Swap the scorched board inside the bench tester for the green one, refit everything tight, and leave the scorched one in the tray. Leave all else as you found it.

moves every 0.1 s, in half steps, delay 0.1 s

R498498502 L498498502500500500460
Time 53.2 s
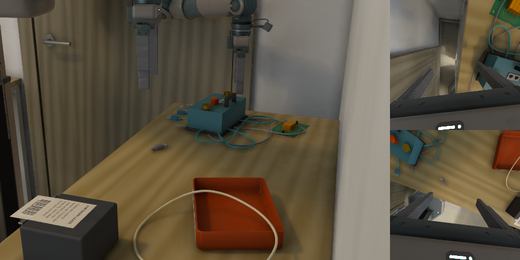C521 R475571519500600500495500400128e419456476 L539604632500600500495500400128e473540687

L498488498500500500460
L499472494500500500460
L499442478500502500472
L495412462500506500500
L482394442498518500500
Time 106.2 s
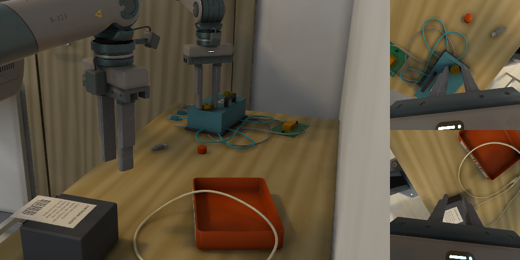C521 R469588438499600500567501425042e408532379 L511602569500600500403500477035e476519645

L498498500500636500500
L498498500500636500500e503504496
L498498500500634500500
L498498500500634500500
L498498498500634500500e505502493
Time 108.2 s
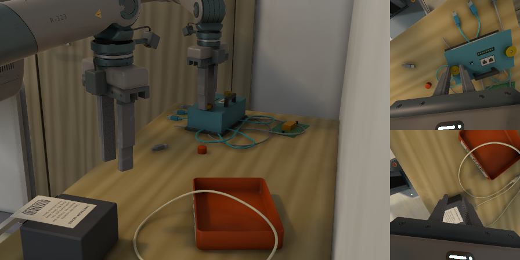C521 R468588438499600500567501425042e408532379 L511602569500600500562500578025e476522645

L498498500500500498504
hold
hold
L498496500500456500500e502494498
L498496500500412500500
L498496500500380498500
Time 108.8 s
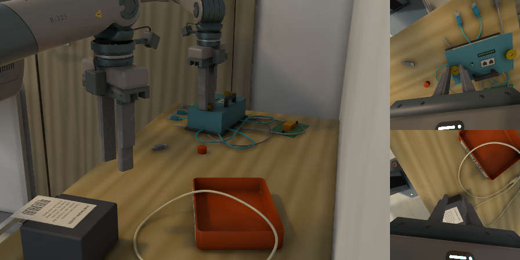C521 R468588438499600500567501425042e408532379 L511602569500600500558500582025e476522645

L498496500500370498500e503494494
L498496500500366498500
L498496500500364500500
L498496500500364500500e503492494
L498496500502366500500
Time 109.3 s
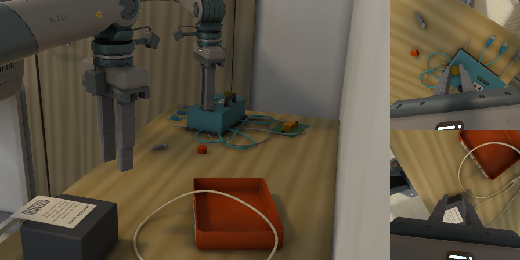C521 R468588437499600500567501425042e408532379 L511602569500600500461500592025e476521645

L498496500502366500500
L498496500502364500500e503496496
L498496500502364500500
L498496500502364500500e503488494
L498496500500366500500
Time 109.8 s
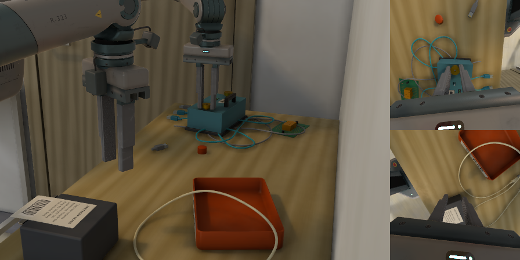C521 R468588438499600500567501425042e408532379 L511602569500600500402500518025e476520645

L498496500500366500500
L498496500500366500500e503492494
L498496500500364500500
L498496500500364500500
L498496500500364500500e503494494
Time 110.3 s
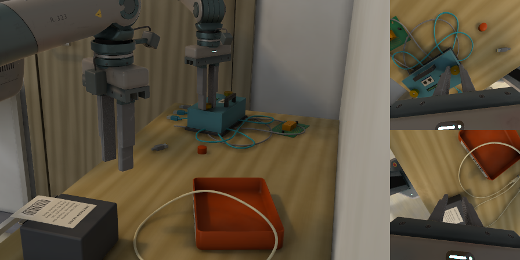C521 R468588438499600500567501425042e408532379 L511602569500600500423500436025e476518645

L498496500500366500500
L498496500500366500500
L498496500500364500500e503492494
L498496500500364500500
L498496500500364500500
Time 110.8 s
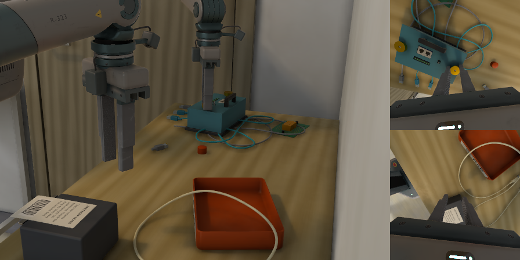C521 R469588438499600500567501425042e408532379 L511602569500600500511500401025e476517645

L498496500500366500500e503492494
L498496500500366500500
L498496500500366500500
L498496500500364500500e503494494
L498496500500372500500
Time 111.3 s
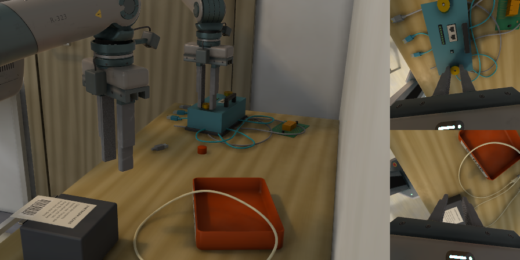C521 R468588438499600500567501425042e408532379 L511602569500600500593500462025e476516644

L498496500500408500500
L498496500500450500500
hold
hold
hold
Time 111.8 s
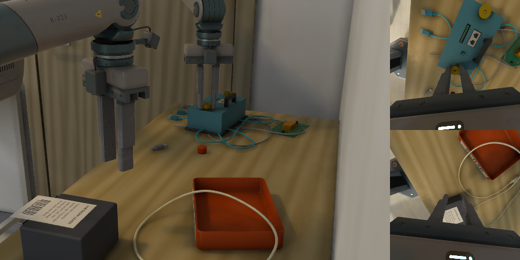C521 R468588438499600500567501425042e408532379 L511602569500600500599500512025e475515644

hold
L498496500500500500510
hold
hold
hold
L496498499500524500500
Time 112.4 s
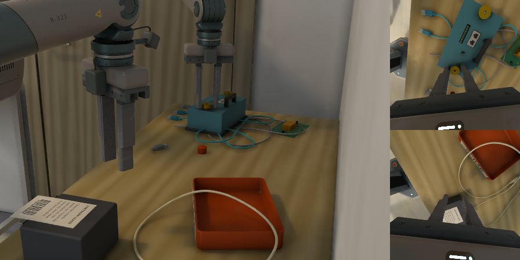C521 R468588438499600500567501425042e408532379 L511601569500600500599500512035e475515644

L496498499500566500500e503500496
L496498501500604500500
L498498500500626500500
L498498500500632500500e505504493
L498498498500634500500
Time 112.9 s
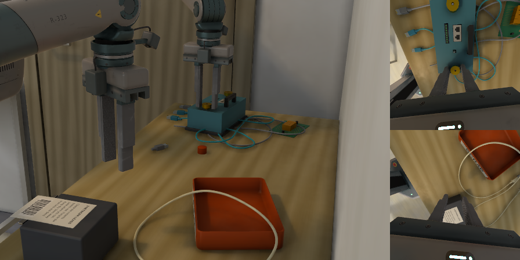C521 R468588438499600500567501425042e408532379 L511601569500600500594500465035e475516644

L498498498500634500500
L498498498500636500500e504504497
L498498500500636500500
L498498500500636500500
L498498500500634500500e503502496
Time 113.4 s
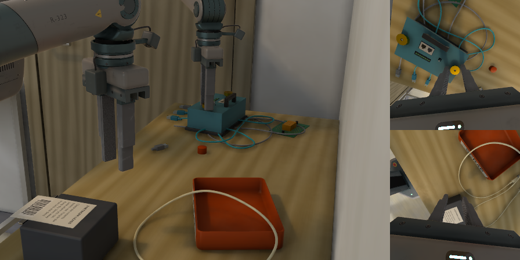C521 R469588438499600500567501425042e408532379 L511601569500600500523500403035e476517644

L498498500500634500500
L498498500500634500500
L498498500500636500500
L498498500500636500500e504506497
L498498500500636500500
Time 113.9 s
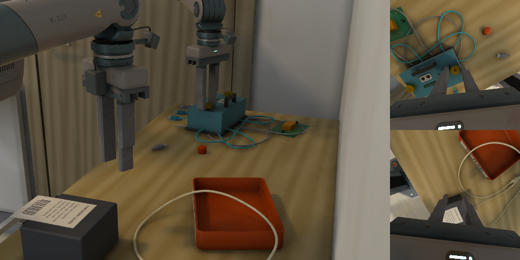C521 R468588438499600500567501425042e408532379 L511602569500600500425500434035e476518645

L496498499500612500500
L496498499500570500500
hold
L498498500
L498498500500500498495
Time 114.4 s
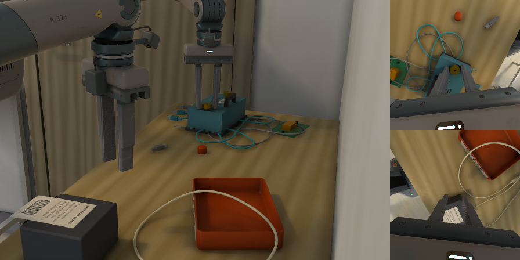C521 R468588438499600500567501425042e408532379 L511602569499600500401500488035e476519645

hold
L498498500500500500495
L498498498500500500495
hold
L498498498500500500495
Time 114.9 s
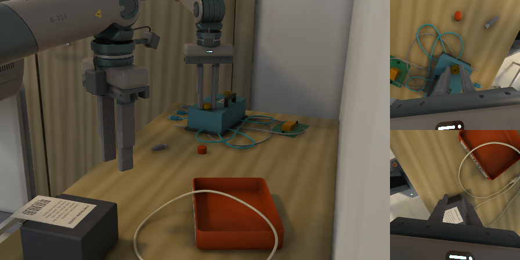C521 R468588438499600500567501425042e408532379 L511602569500600500401500488025e476520645

hold
L498498498500500500495
L498498498500500500504
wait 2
L498498498500456500500e503492494
L498496498500412500500
L498496498500378498500
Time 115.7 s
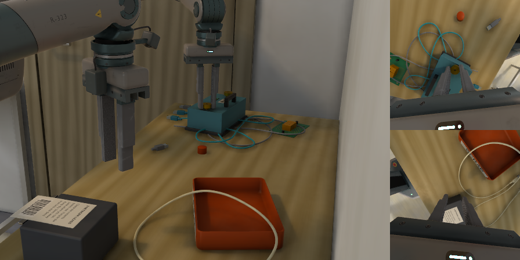C521 R468588438499600500567501425042e408532379 L511602569500600500401500483025e476519645

L498496498500368498500e501492496
L498496500500366500500
L498496500500366500500
L498496500500366500500e503492494
L500496500500364500500
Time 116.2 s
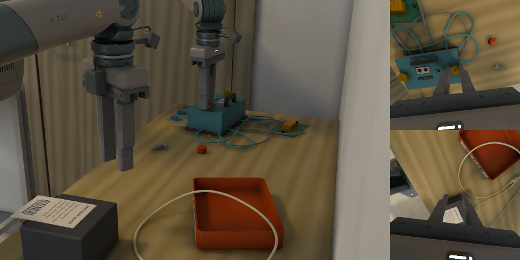C521 R468588437499600500567501425042e408532379 L511602569500600500463500407025e476518645

L500496500502364500500
L498496500502364500500e503492494
L498496500500366500500
L498496500500366500500
L498496500502364500500e503490494
